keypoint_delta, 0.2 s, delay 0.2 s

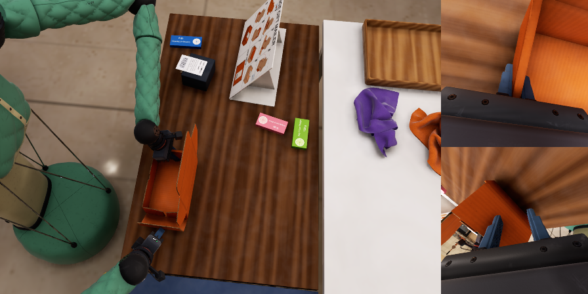R -210 1381 300, 18 77 61, -58 59 -57, 45. L -163 1454 626, 42 91 -6, -13 0 -99, 9. Base. Camera 1480, 0 91 42, 100 0 0

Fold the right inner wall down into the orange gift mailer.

R495477536508515486528518451 L497507499506498509503498492 B500500500
